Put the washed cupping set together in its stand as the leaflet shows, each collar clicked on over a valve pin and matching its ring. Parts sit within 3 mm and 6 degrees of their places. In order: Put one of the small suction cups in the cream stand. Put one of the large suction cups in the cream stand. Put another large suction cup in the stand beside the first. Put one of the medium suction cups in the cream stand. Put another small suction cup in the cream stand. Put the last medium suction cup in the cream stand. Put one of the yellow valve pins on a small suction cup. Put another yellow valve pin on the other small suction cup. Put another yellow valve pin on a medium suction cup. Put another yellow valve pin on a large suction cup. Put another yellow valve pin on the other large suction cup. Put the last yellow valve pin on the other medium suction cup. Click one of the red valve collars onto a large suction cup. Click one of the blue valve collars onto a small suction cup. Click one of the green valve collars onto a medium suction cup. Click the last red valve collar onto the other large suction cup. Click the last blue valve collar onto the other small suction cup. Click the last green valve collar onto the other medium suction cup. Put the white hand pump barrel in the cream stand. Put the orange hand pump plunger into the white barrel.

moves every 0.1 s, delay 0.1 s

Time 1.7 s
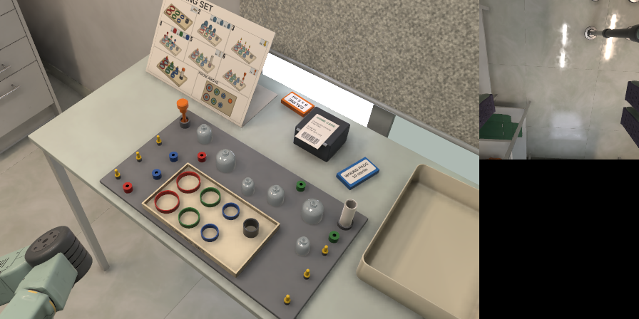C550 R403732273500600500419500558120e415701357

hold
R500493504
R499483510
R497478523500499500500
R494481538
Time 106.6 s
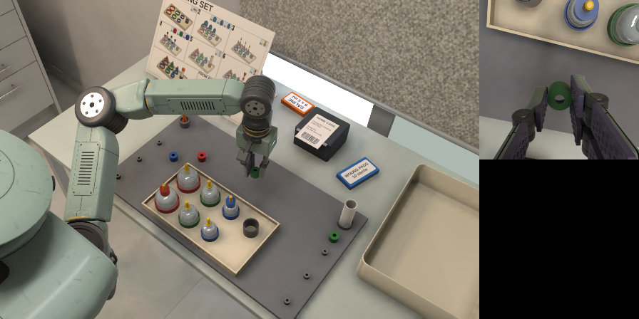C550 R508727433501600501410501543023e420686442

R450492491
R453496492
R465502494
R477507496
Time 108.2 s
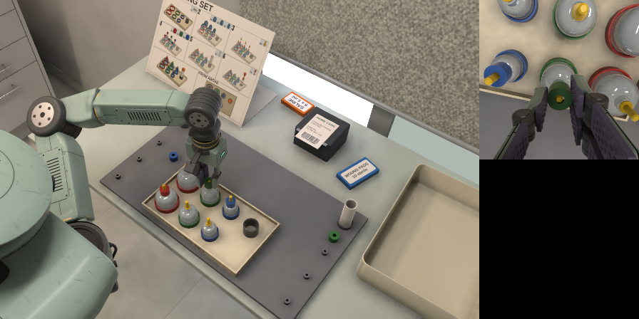C550 R482733428500600500410500543023e395692440

R500511500
R500509500
R500510500
R500512501
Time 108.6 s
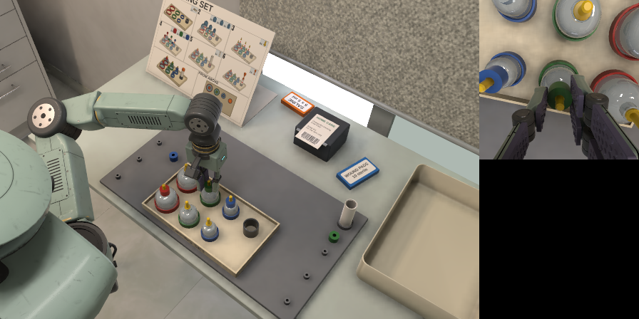C550 R482736428500600500410500543023e394694441

hold
hold
R500506500
R500502500e500496498
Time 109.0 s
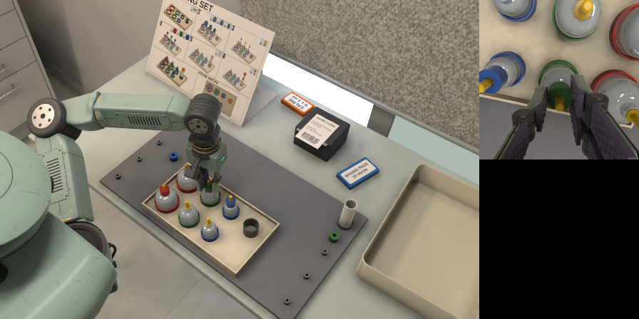C550 R482736428501600500410500543023e394694441

R500498500
R500496500
R500495500
hold
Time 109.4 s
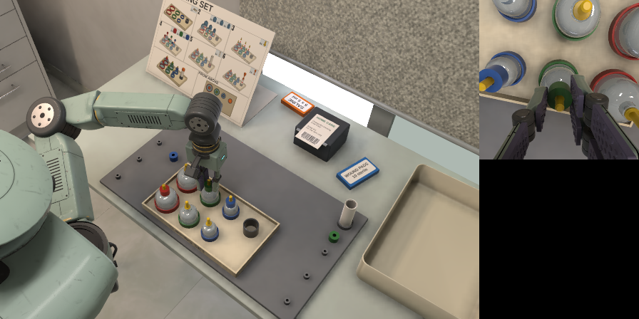C550 R482735428500600500410500543023e394693440

hold
hold
R500503500
R500505500500500500512
R500504500
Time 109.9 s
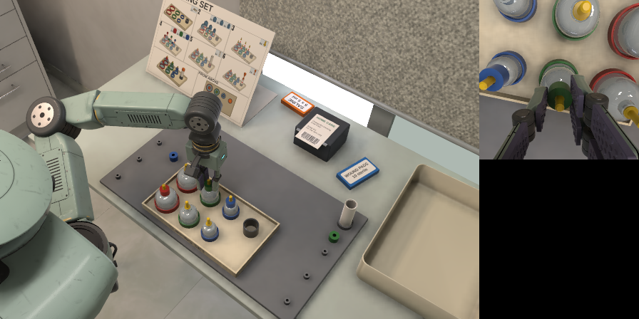C550 R482735428500600500410500543023e394693440

hold
hold
hold
hold
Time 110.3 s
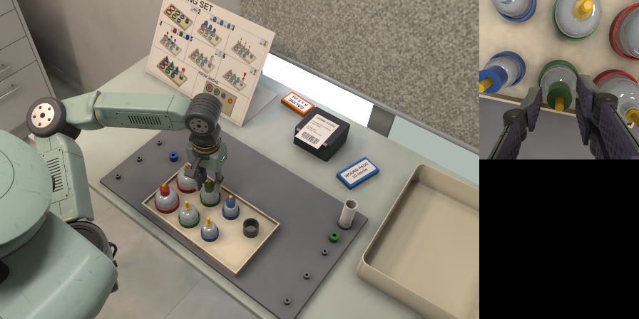C550 R482736428500600500410500543035e394693440

R500498500
R500488501
R499475505500500500504
R497467517
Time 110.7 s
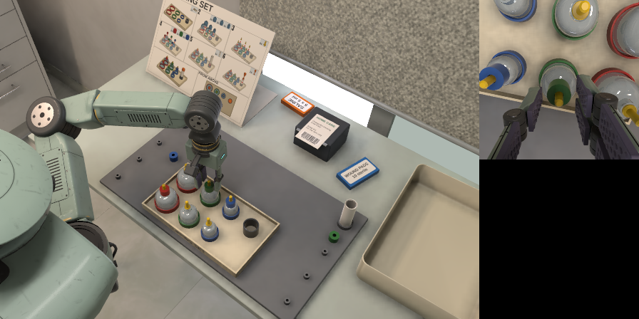C550 R482732428500600500410500543035e394692440

R494468530
R491483543
R490500551
R490515554
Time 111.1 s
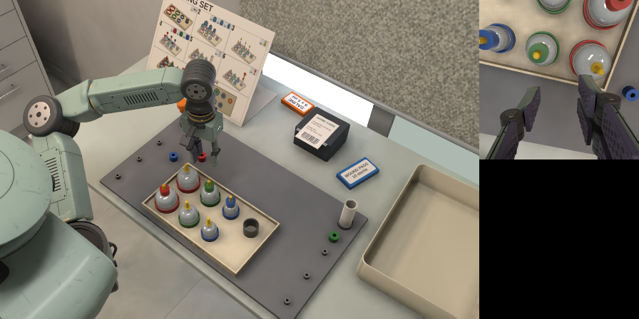C550 R479722442500600500410501543039e394690439

R490524550e493513503
R492534541e490504498
R493540532e490505498
R496538520
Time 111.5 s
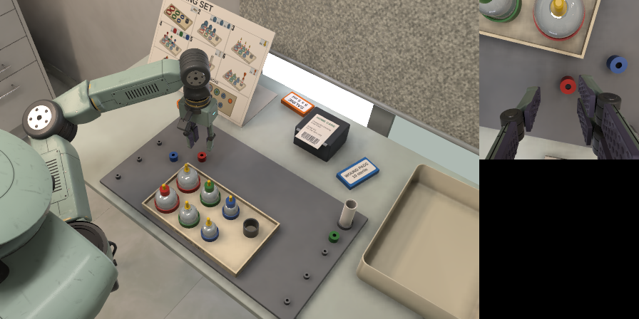C550 R475733461500600499410500543039e391695440

R498531510
R499518502
hold
hold
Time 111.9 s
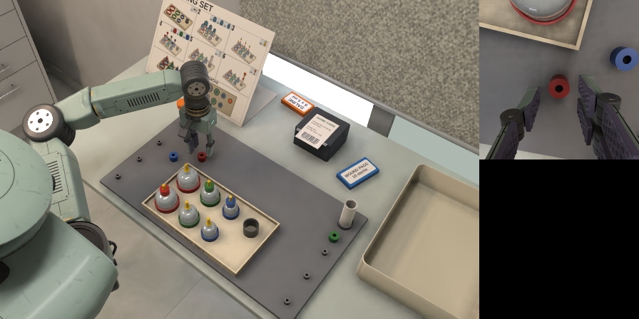C550 R474744464500600500410500543039e389700441

hold
R501507500
R501514500
R500517500
R500513500500500500474
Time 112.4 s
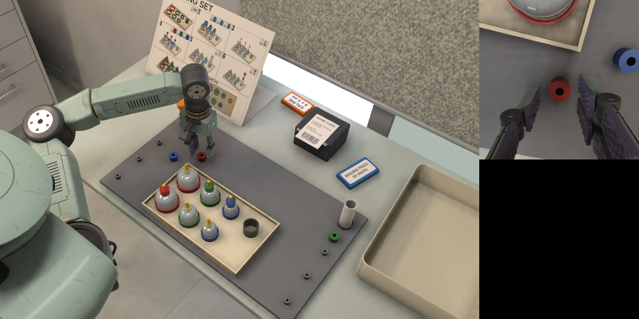C550 R474746464500600500410500543039e388701441

R500507500
R500503500
R500501500
hold
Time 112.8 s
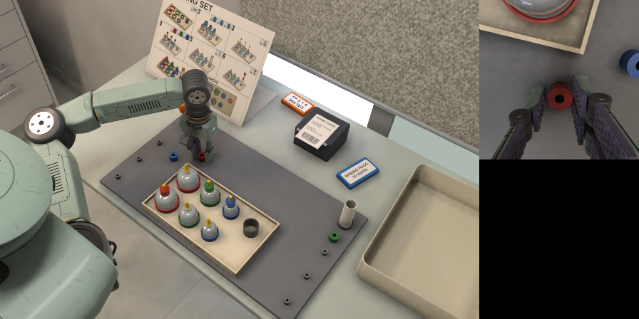C550 R474750464500600500410500543024e388703441

hold
R500489500
R499475498
R498462493
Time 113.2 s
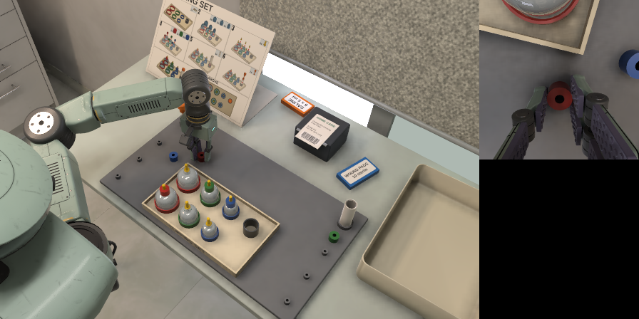C550 R474749465500600500410500543023e388702441

R496455486
R493457476
R489463468
R486471460
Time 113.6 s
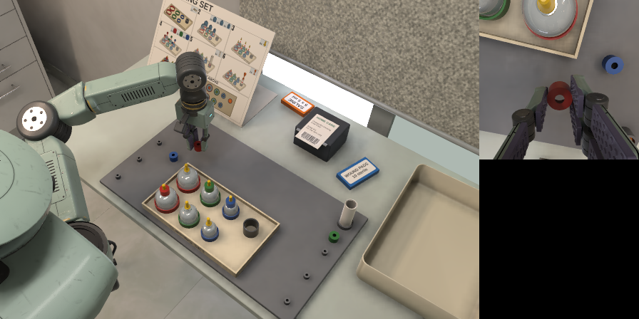C550 R473732459500600500410500543023e387694438

R486480458
R489493465
R492503476
R496505489e495499497
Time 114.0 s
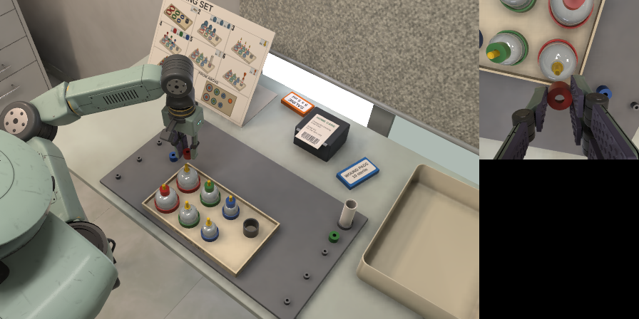C550 R468723443500600501410500543023e382689433

R499503496
hold
hold
R500506500
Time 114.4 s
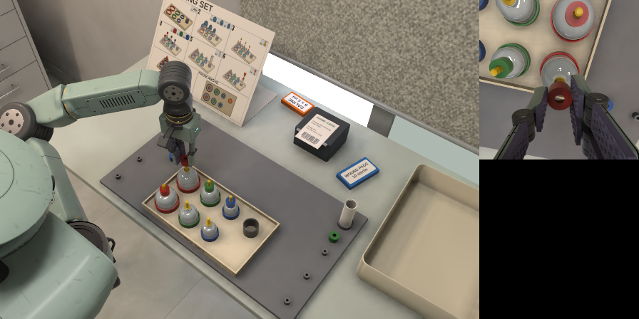C550 R467724440500600500410500543023e380689433

R500511500
R500512500
R500510500
R500510500
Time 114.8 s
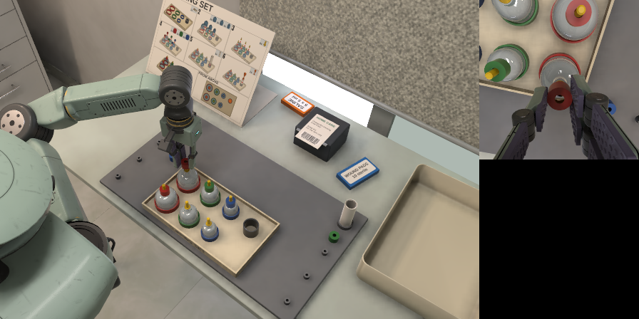C550 R467728440500600500410500543023e380691433

R500511500
R500512500
R500513500
R500511500
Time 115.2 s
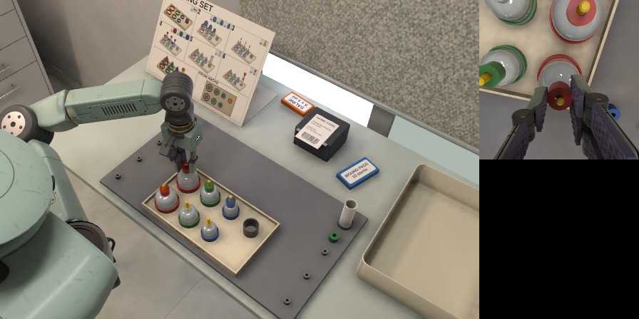C550 R467732440500600500410500543023e379693434

R500510500
R500510500
R500512500
R500512501
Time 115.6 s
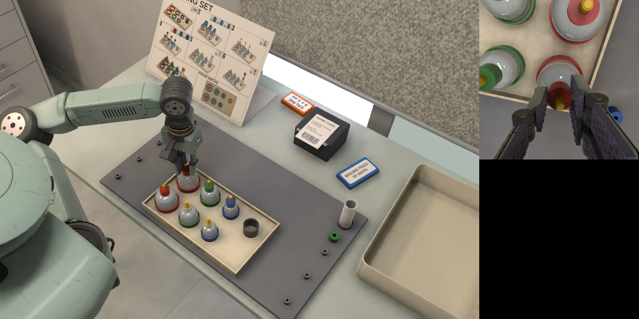C550 R467734440500600501410500543023e379694434

hold
hold
R500505501
R500501500
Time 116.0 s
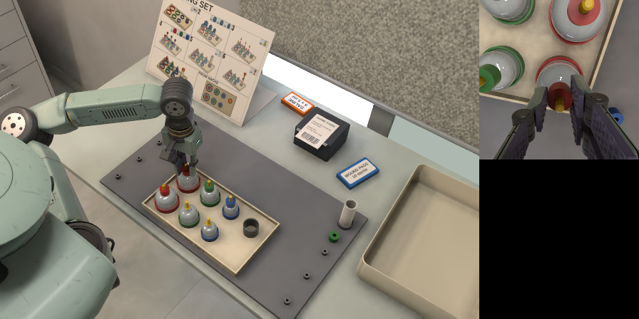C550 R467735440500600500410500543023e379694434

R500498500
R500495500
hold
hold
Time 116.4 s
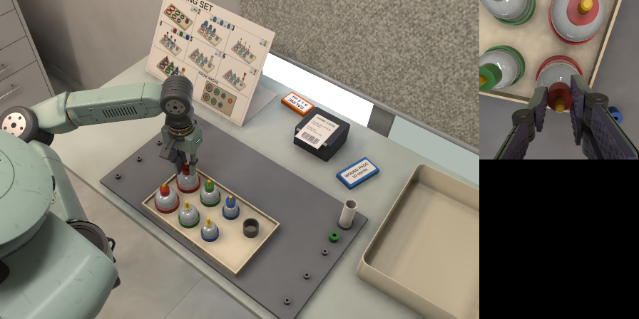C550 R467734440500600500410500543023e379694434

hold
R500502500
R500505500500500500512
hold
hold
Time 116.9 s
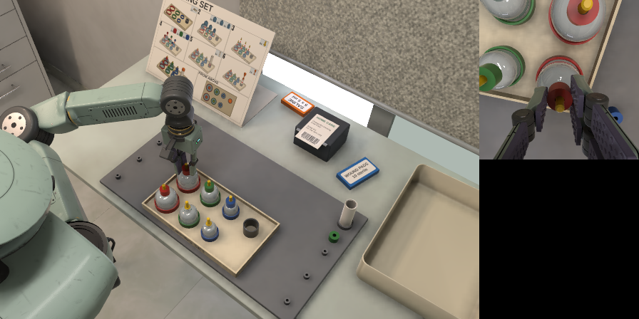C550 R467735440500600500410500543025e379694434

hold
R500498500
R499489501
R498479504500500500504e501488495
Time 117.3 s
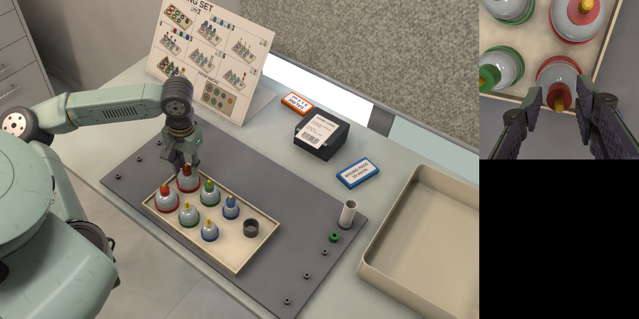C550 R467735440500600500410500543035e379694434

R494471512
R490470521
R484482532
R480499539
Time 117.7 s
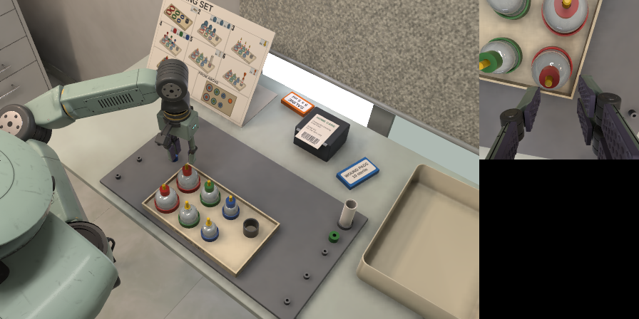C550 R464724445500600500410500543039e379690432

R479516541
R482528536e488509497
R487537526e488503494
R491540517e489507496
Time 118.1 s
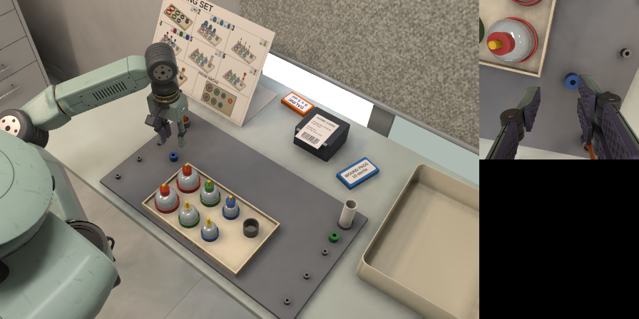C550 R456728460500600499410501543039e375695432

R496535508
R498527504
R500514500
hold
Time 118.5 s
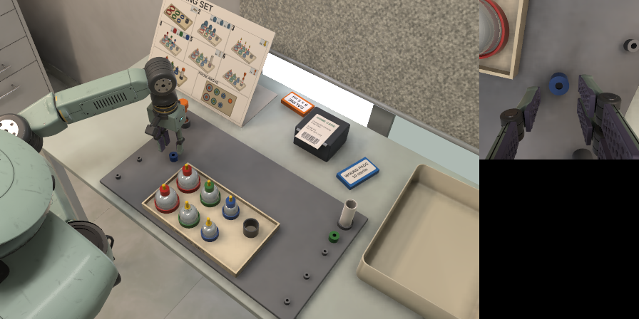C550 R454742465500600500410500543039e372699432

hold
R500500500
R500502500
R500508500
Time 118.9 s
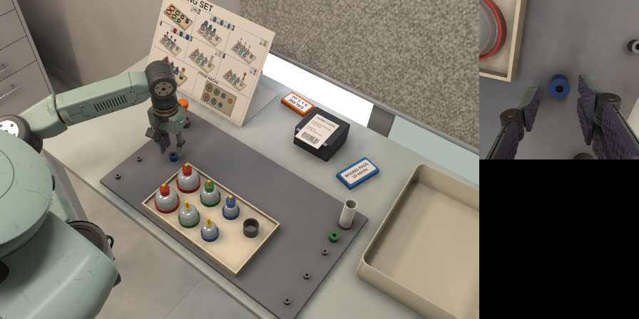C550 R454744465500600500410500543039e372699432

R500514500
R500515500
R500512500500500500474
R500507500
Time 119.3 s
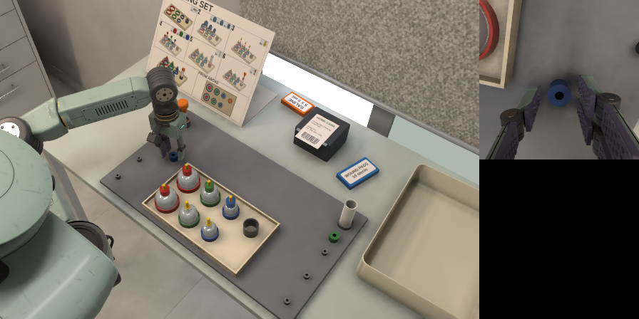C550 R454749465500600500410500543039e371701432

R500504500
hold
hold
hold
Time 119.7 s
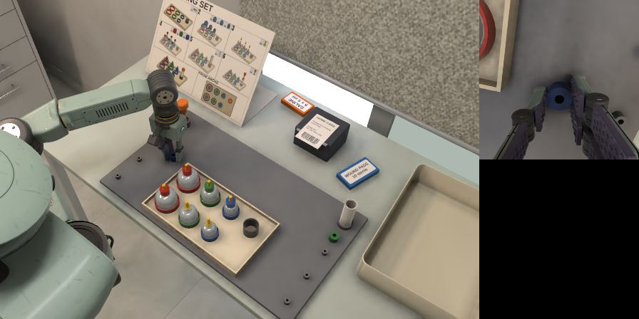C550 R454750465500600500410500543024e371702432

hold
hold
R500487499
R501473499
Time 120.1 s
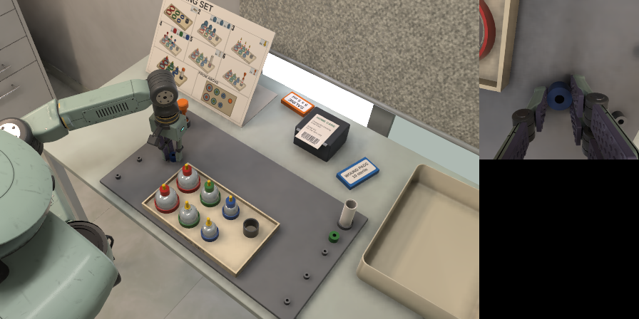C550 R454750465500600500410500543023e371702432

R502459496
R504453491
R508451482
R511457474
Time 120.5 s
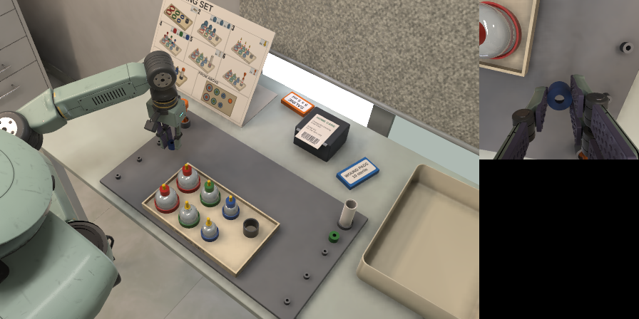C550 R455732462500600500410500543023e373695431

R516468464e510475493
R520481455
R522493450
R522499449
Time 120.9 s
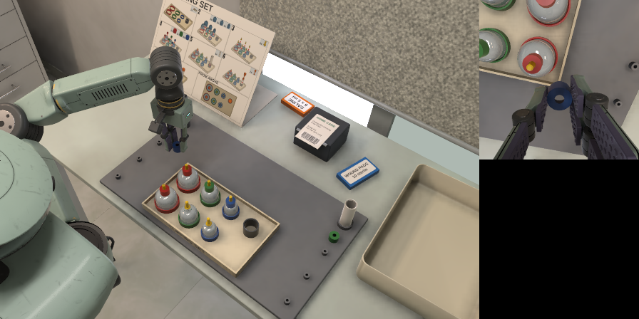C550 R462721446500600501410499543023e377685428

R523503449e515495506
R523503448e521499511
R523503448e524498511
R522504450e529501514
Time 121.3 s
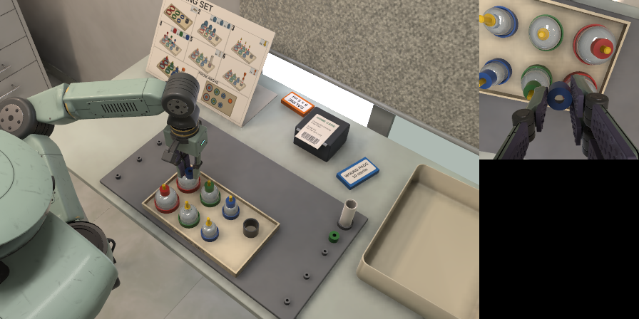C550 R472721425500600501410499543023e383682430

R522506450e536506518
R521508454e538507517
R516512464e530505512
R510514477e520507509
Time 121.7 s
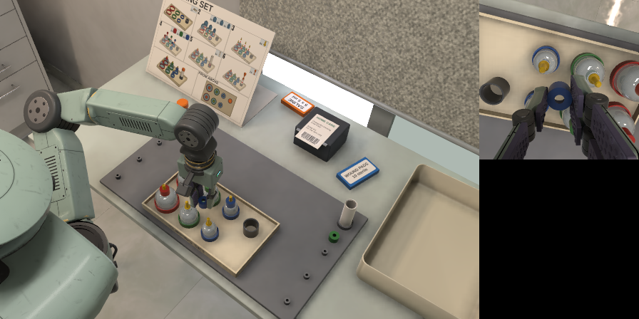C550 R481724405500600501410499543023e397683436

R505510489e511508507
hold
hold
hold
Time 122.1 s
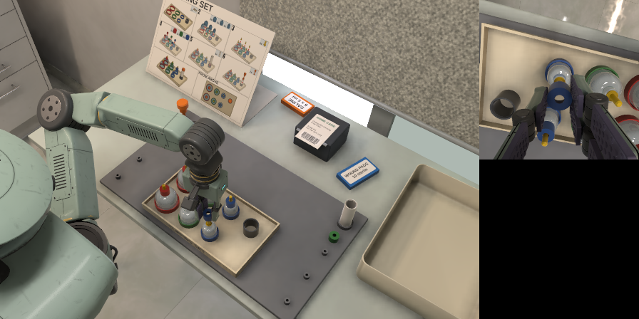C550 R483727401500600500410500543023e403685439

R500505500
R500511500
R500513500
R500511500
R500510500
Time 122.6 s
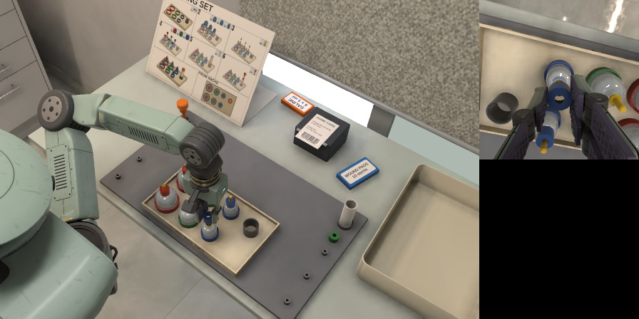C550 R483731401500600500410500543023e403686440

R500510500
R500511500
R500512500
R500512500
